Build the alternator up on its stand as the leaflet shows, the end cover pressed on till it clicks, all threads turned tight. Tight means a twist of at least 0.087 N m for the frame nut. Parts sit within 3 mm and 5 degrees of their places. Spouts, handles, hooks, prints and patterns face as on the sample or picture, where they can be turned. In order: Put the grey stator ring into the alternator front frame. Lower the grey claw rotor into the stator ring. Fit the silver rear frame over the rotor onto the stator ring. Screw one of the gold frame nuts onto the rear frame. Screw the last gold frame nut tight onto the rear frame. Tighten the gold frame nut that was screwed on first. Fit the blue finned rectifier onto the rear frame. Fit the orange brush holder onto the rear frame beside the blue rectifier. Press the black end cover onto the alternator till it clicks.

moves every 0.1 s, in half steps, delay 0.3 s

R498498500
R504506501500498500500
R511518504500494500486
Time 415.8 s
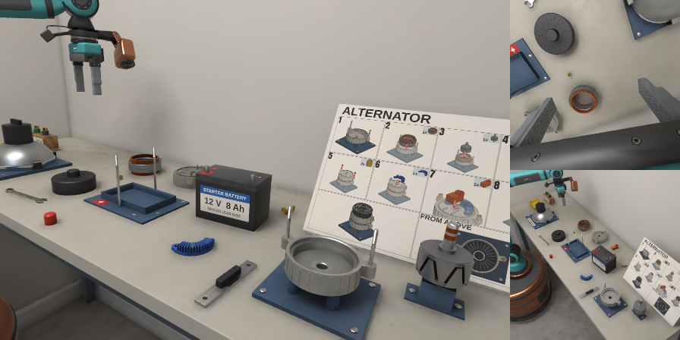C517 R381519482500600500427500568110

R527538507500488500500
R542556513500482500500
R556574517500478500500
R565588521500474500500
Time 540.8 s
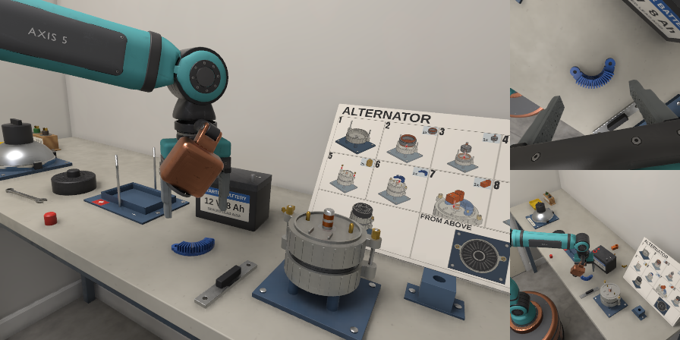C517 R475566380500600499591500542088

hold
hold
R498498500
hold
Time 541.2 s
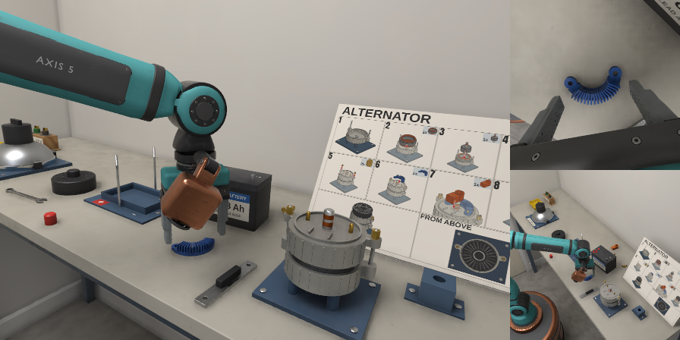C517 R475573380500600500591500541088

R498502500
R498510500
R498518500
R498520500500498500500
R498518500
hold
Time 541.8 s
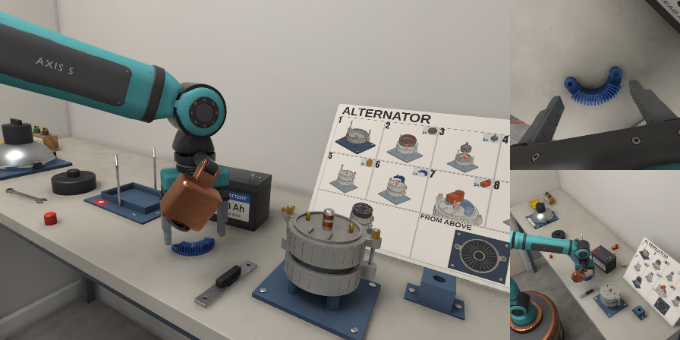C517 R475575380500600499591500541088

hold
hold
R498498500500500500460
R498498500500500500460
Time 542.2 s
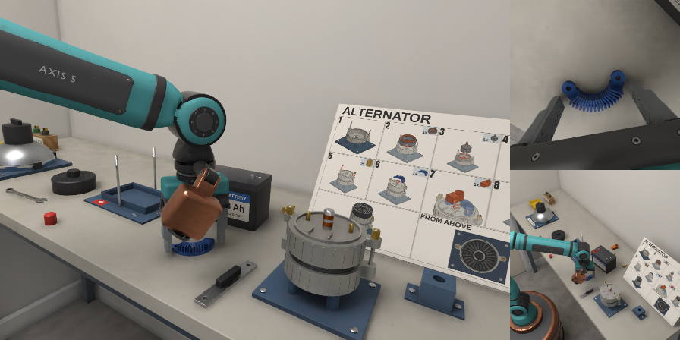C517 R475578381500600499591500542088

R498498500500500500460
R498498500500500500490
R498498500500500500490
R498498500500500500490
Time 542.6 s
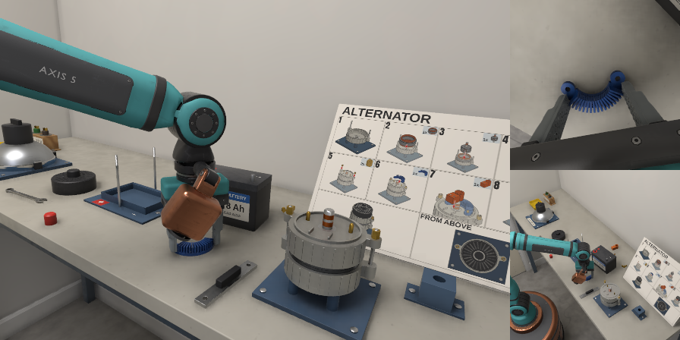C517 R475578381500600499591500542069

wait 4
R498480498500496500500
R498460498500490500500
R500430498502480500500
R505408497502468500500
R522396490500448500500
R543396480500428500500
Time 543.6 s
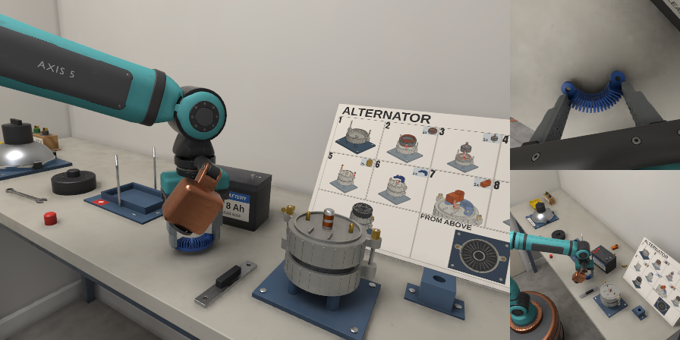C517 R475572380500600500588500547069

R571412471500410500500
R589428461500400500500
R600440457500394500500
R603442455500392498500
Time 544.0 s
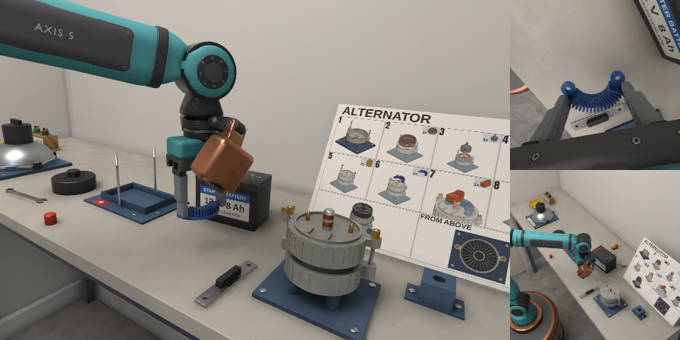C517 R482555378500600500564500577069

R605444456500392498500
R605442456500392498500
R605442456500392498500
R603444455500392498500
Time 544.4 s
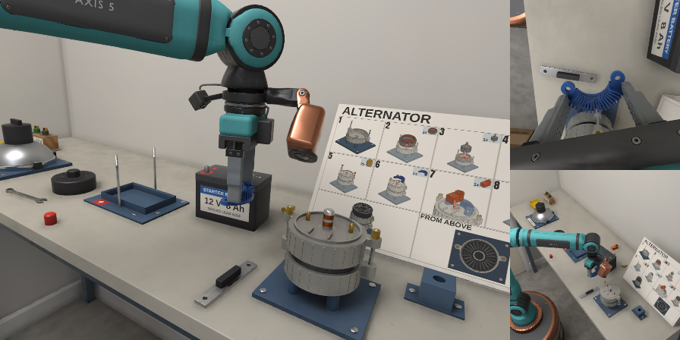C517 R500545371500600500504500600069

R600452457500394498500
R596466458498398498500
R576504466498418498500
R551542478500442500500
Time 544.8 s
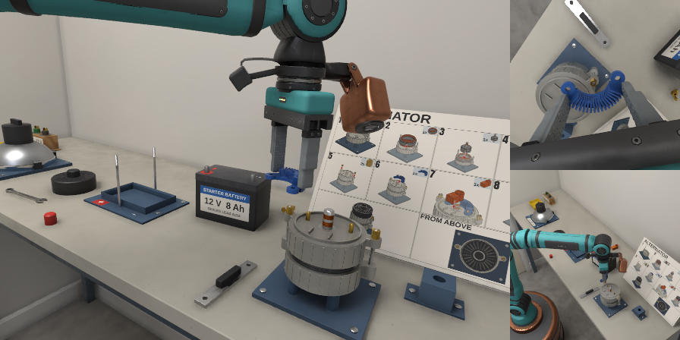C517 R519536363500600501442499582069

R525558489500470500500
R509552496500486500500
R500528498
R496512499
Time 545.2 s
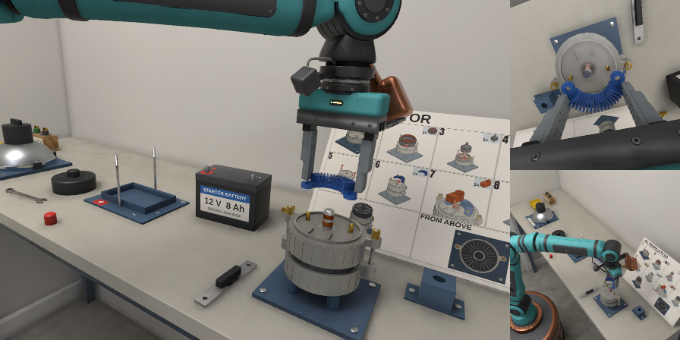C517 R530540358500600500415500553069

hold
hold
hold
R498504500
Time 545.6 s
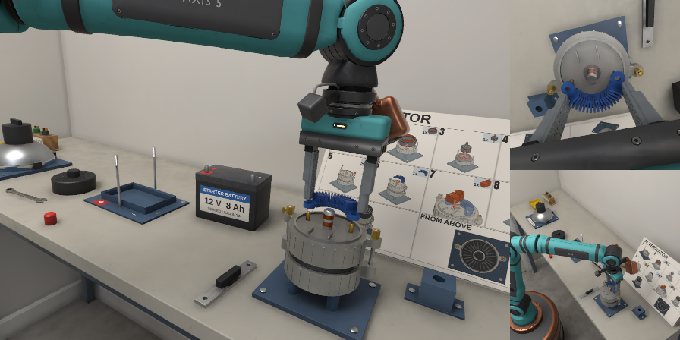C517 R530544358500600500414500551069

R498510500502502498500
R498518500
R496518501
R496520501
R498516502
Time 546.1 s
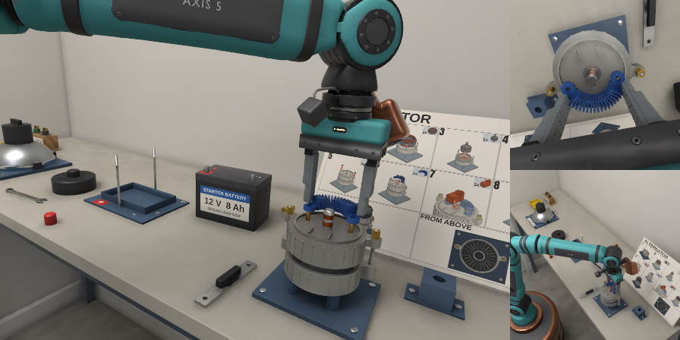C517 R530546358501600501414500552069

R498510500
R498504500
hold
hold
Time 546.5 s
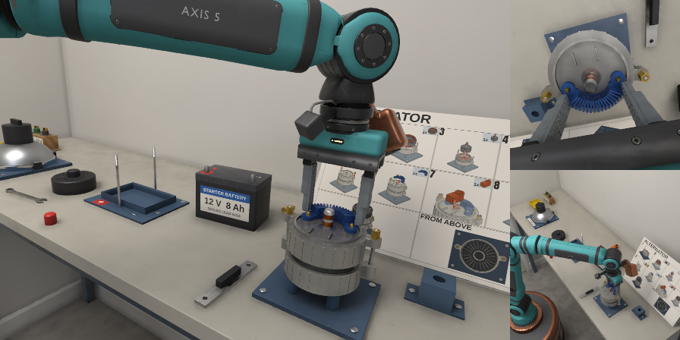C517 R530550358501600501414500552069

R498500500500500500519
hold
hold
R496496499
R496484499
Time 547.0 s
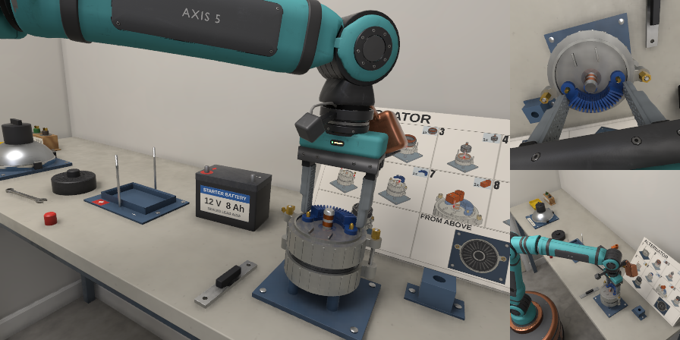C517 R530550358501600501414500552088

R496466499
R494438509
R489416522500502498500
R478420551502504498500
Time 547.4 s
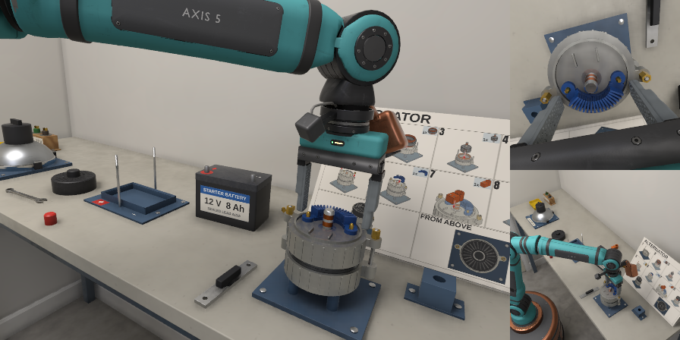C517 R530548358501600501414500552088

R465454583505506497500
R455490611505506497460
R450510627507506497460
R447516630507506497460
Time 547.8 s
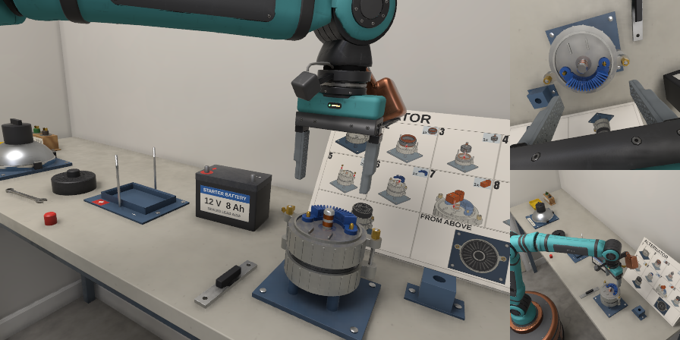C517 R527536366502600502415500553088

R448516628507506495475
R448516628507506495500
R448514628507506495500
R448516628507506495500
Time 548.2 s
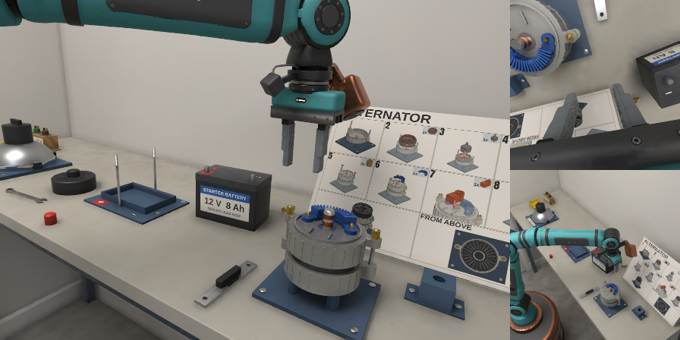C517 R519539388504600505417500556040

R447516630507506495500
R447516630507506495500
R447514630507506495500
R448516628507506495500
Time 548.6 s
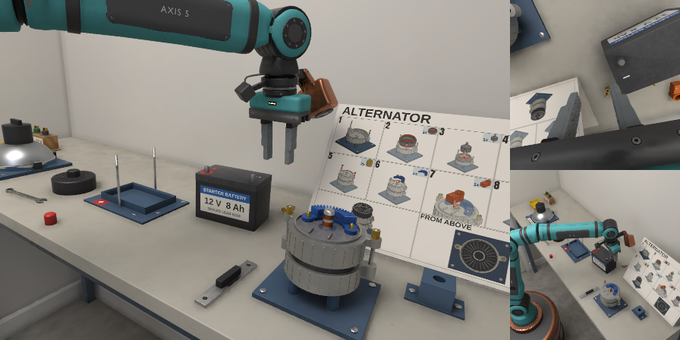C517 R510542410507599508420501559040

R448516628507506495500
R448518626507506495500
R450522627507506497500
R454538617507506497500
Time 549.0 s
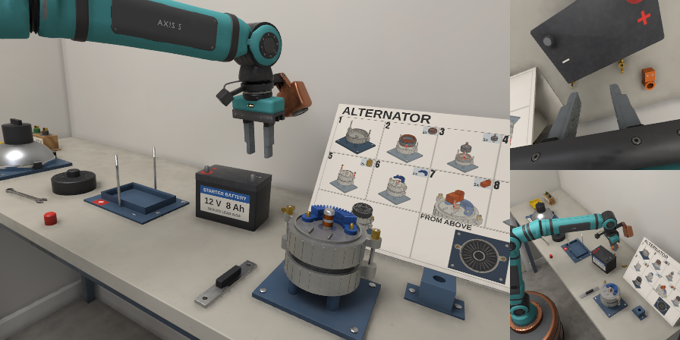C517 R501545433510599511422501562040

R459560602507506497500
R468582577
R480598549
R489596524502500498500
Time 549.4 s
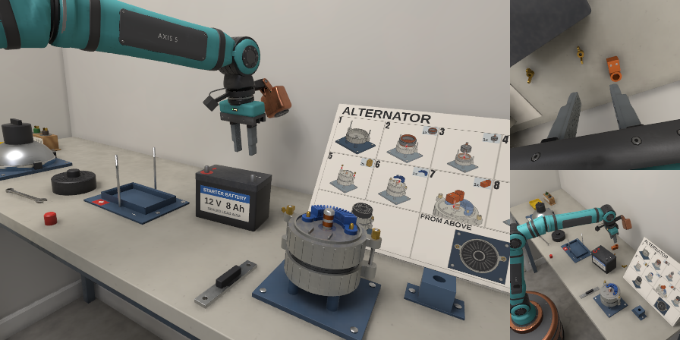C517 R493552454513598514424500565040

R494578509
R498550502
R498524500
hold
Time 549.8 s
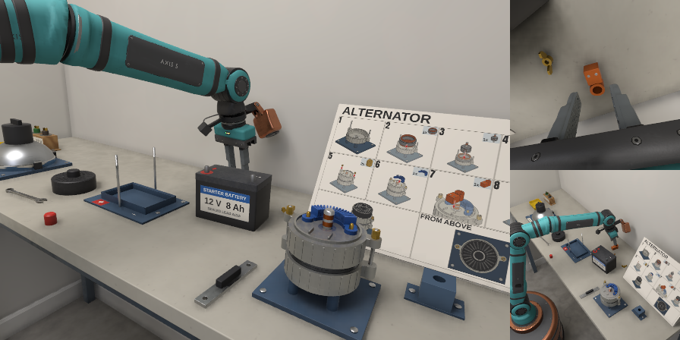C517 R491568461514598515425500566040

hold
hold
hold
hold
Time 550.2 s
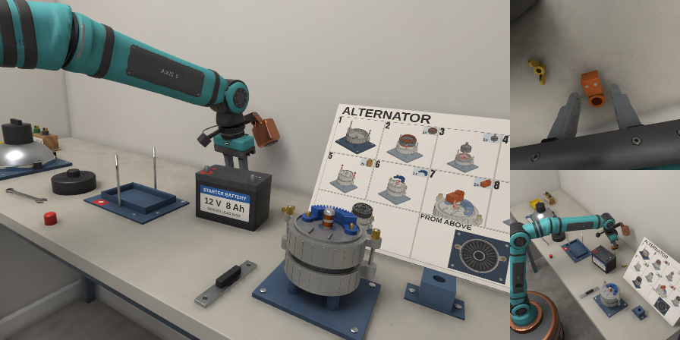C517 R491572461514598516425500566040

R501498496
R501496496
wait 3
R500504498500498500500
R500510498500494500500
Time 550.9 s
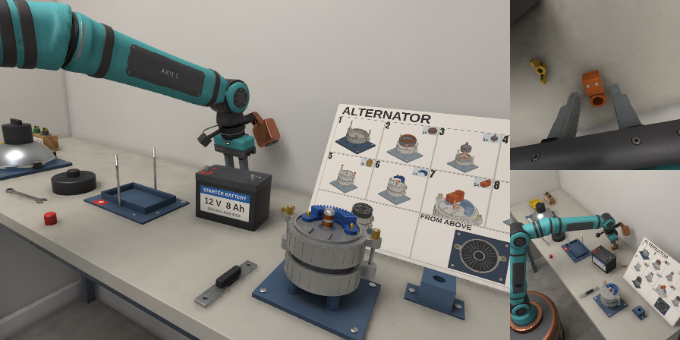C517 R491571460514598516425500566040

R500518498500492500500
R500522498500492500500
R500524498
R500522498
R498514498
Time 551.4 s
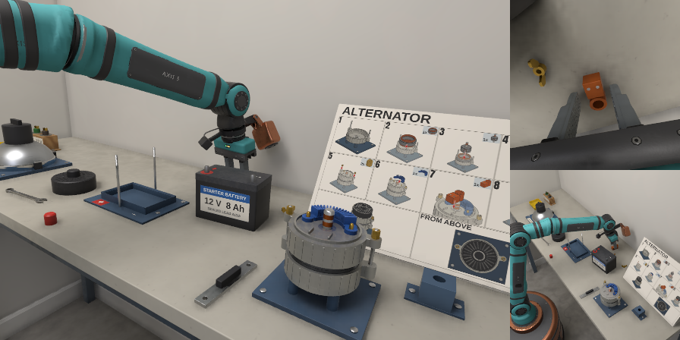C517 R491574460513598516422500563040

R498506498
hold
hold
R498498500500500500460
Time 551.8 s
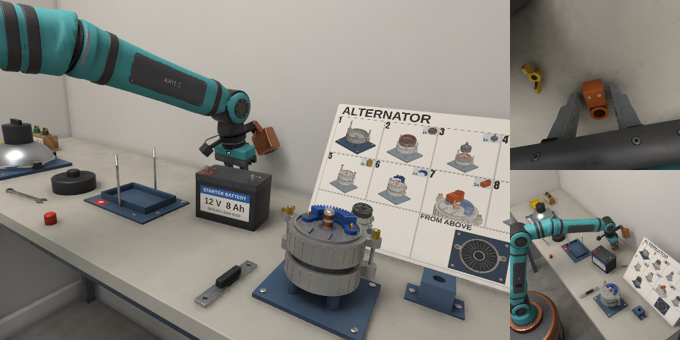C517 R491578460513598516422500562040

hold
hold
hold
hold
hold
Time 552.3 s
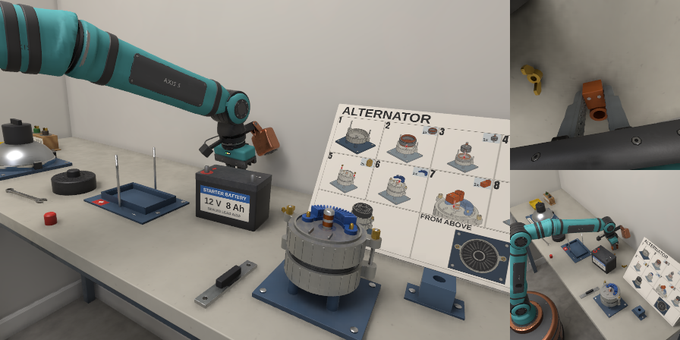C517 R491578460513598516422500562023

R500478498
R500454498
R498420498
R499396494500498500500
R504384478
R513386456500496500500
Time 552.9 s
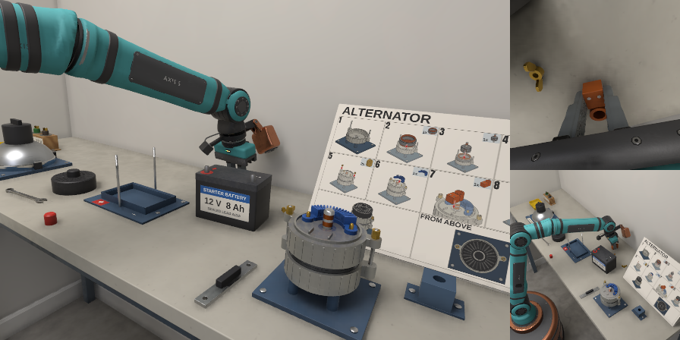C517 R491574460513598516422500562023

R523408425
R530434400500496500500
R534458382
R535470376500496500500
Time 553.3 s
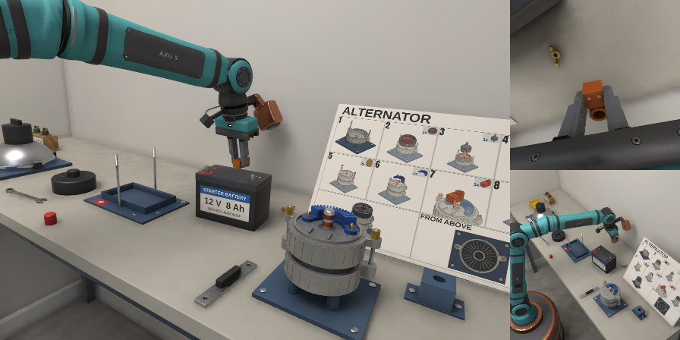C517 R493555456513598516421500561023

R535472374
R535474374500496498500
R535474374
R536474373498496500500
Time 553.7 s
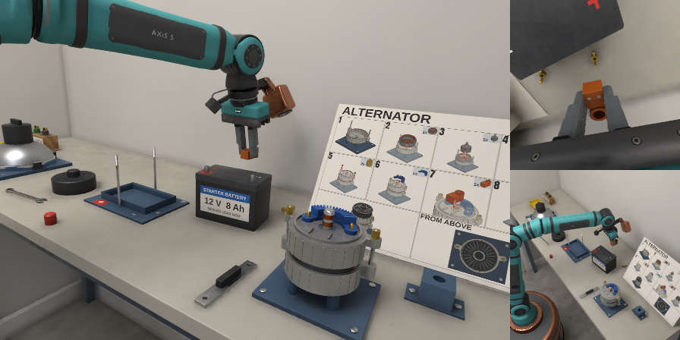C517 R499547436512598517419500559023

R536474373498496500500
R535474374498496500500
R535474374
R535474374498496500500
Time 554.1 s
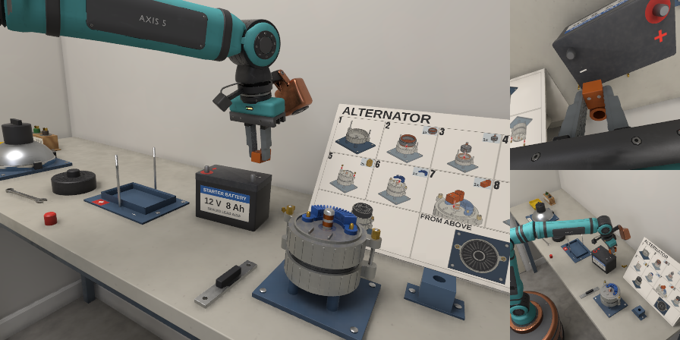C517 R505543414512598518418500557023

R535474374
R535474374498496500500
R535474376
R535474376500496500500
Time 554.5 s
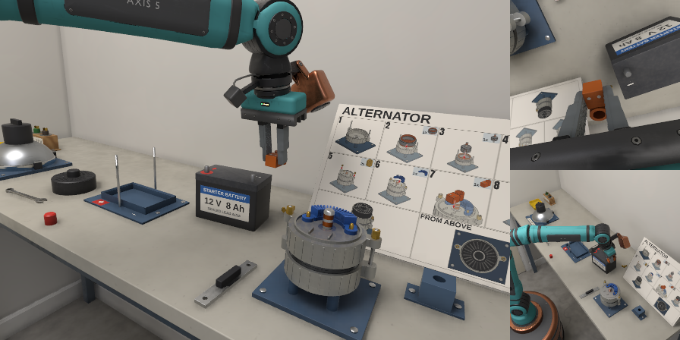C517 R512539392512598518417500556023

R535474374
R533478376498496500500
R531498388
R525522407498498500500
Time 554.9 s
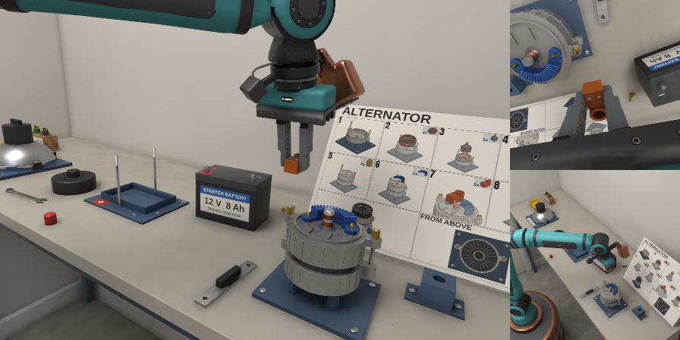C517 R519535370511598518416500554023

R516540440500498500500
R506542471
R500528490
hold
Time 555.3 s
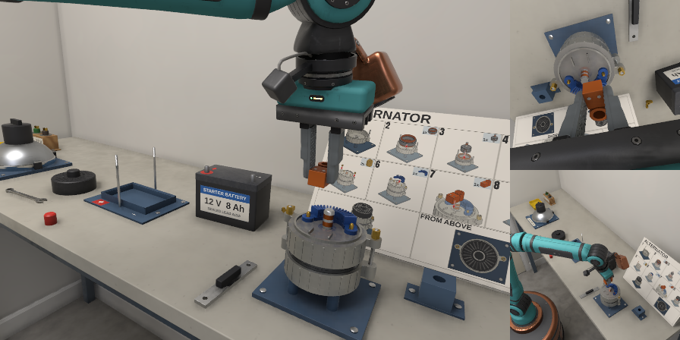C517 R525536351511598518415500552023

hold
hold
hold
hold
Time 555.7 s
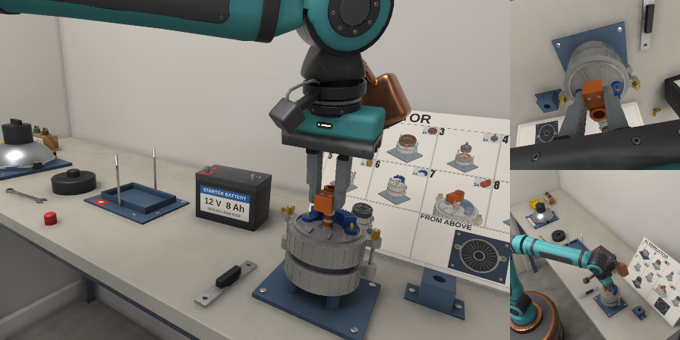C517 R525541349511598518414500552023

R496498501
R495496503
hold
R496496501
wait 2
R498506500
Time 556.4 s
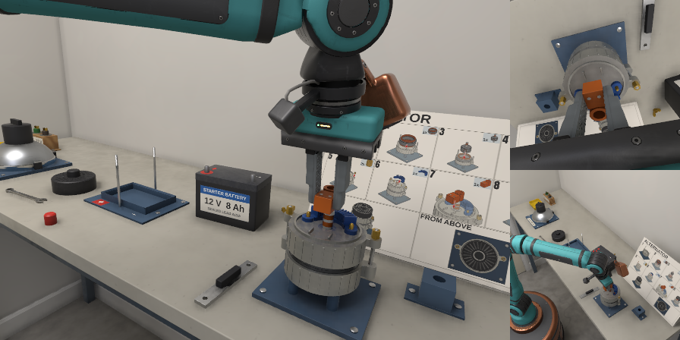C517 R525541349511598518415500552023

R498514500500500498500
R498522500
R496522501
R496522501
R496520499
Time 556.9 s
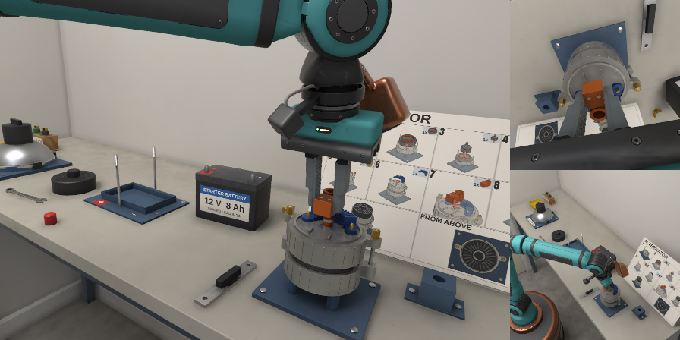C517 R525543349511598518415500552023

R498524500
R498526500
R498526502
R498522502
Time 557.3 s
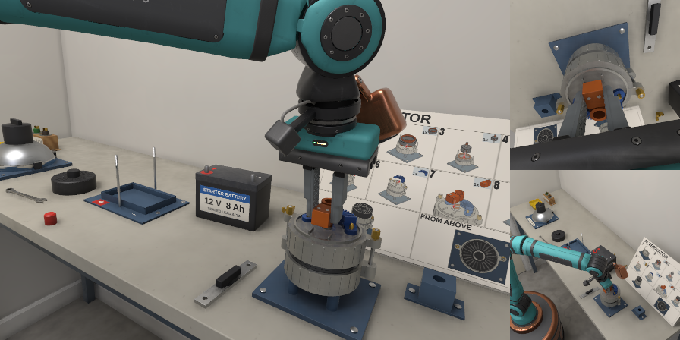C517 R525547349512598519415500552023

R498516502
hold
hold
R498502500
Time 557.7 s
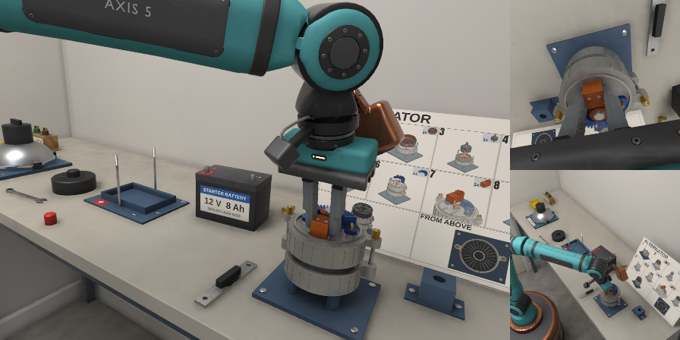C517 R525550349511598518415500552023

R498498500
R498496500
R498496500500500500517
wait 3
R496494501
R496476501
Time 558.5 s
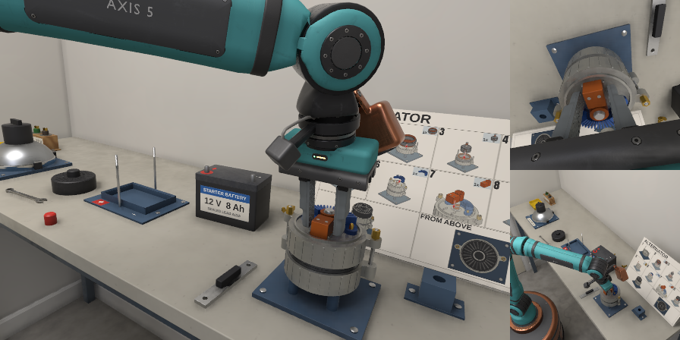C517 R525550349511598518414500552040

R493456503
R478436508498500500500
R456430518
R420450533498500502500
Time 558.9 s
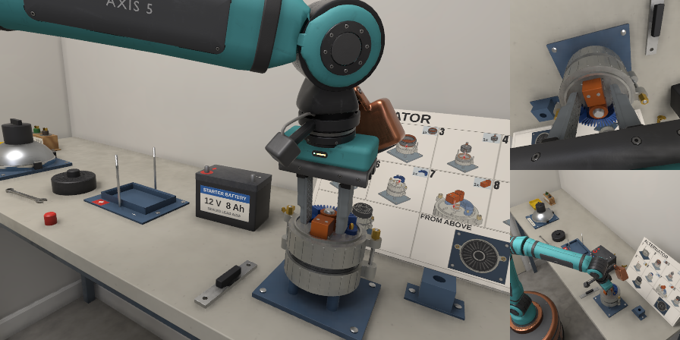C517 R525547350511598518414500552040

R393476544498500502508
R378498551498500502500
R373506554496500501500
R371508554495498503500
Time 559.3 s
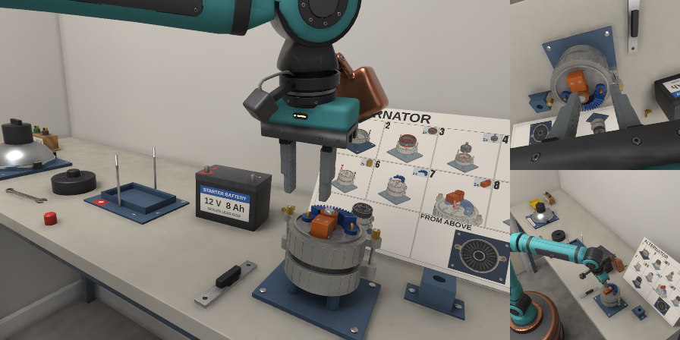C517 R514538354511598517414500552047

R371506554
R371506554497498504500
R373506554497500504500
R373508556497500504500
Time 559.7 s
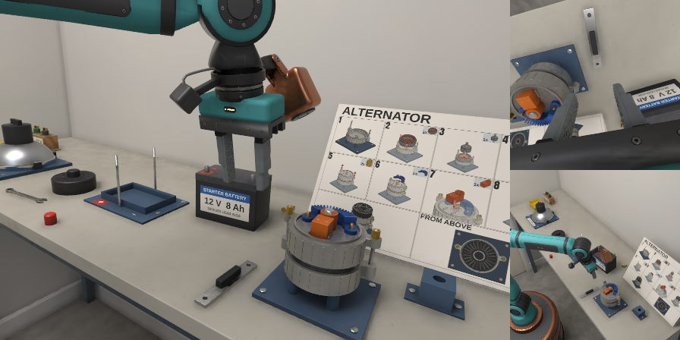C517 R492540364510599514414501551048

R374508558497500504500
R376508561497500504500
R377506565497498504500
R380506570497498504500
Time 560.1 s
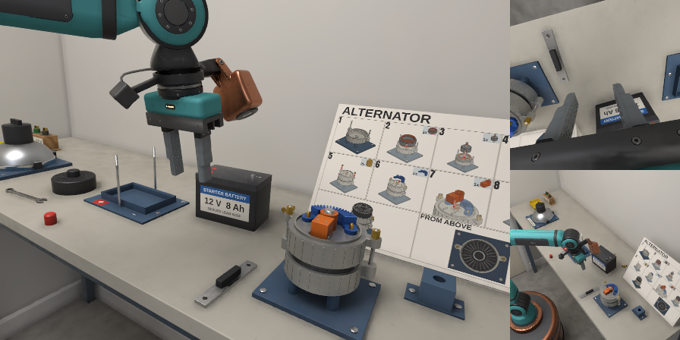C517 R470541373508599512414501551048

R382508572497498504500
R387508575497500504500
R388508580497500504500
R389508584497500504500
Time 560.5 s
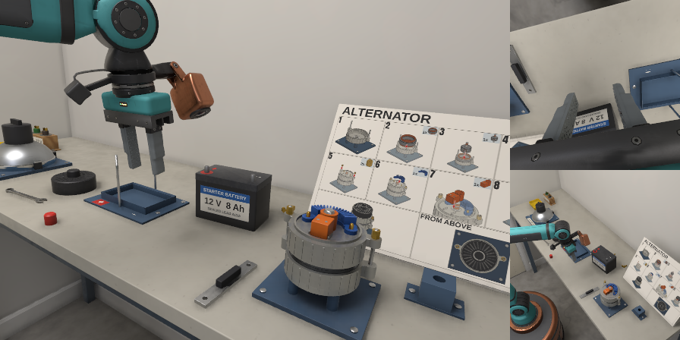C517 R449543385507599509414501550048

R393508587497500504500
R395508589497498505500
R398508594
R401508598497498505500
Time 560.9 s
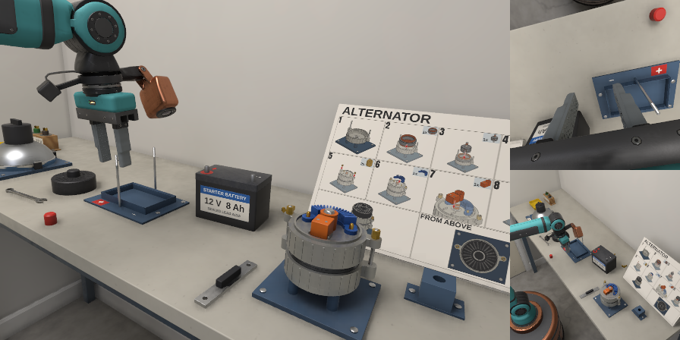C517 R430545399506600507414502551048

R404508601
R406508602497500504500
R408508604497500504500
R408508604497500505500
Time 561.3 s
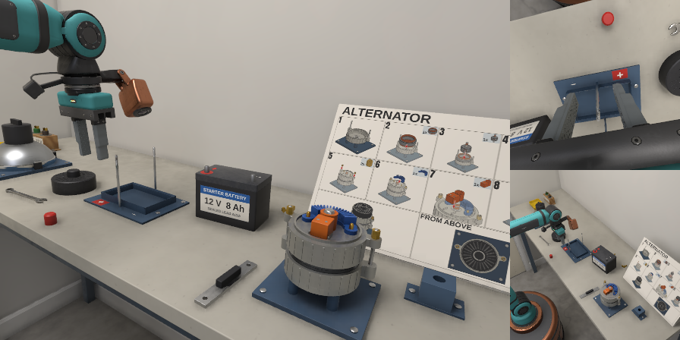C517 R412547416504600504413501550048

R408510604497500505500
R408516602
R413528599497498504500
R429552580
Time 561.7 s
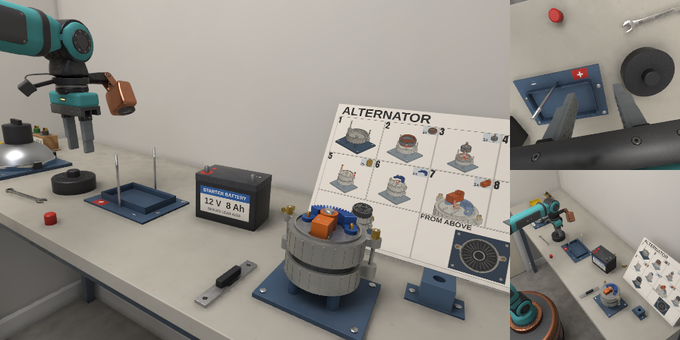C517 R396548433502600502413501550048

R449574559497500504500
R471576533
R487562514
R497536504
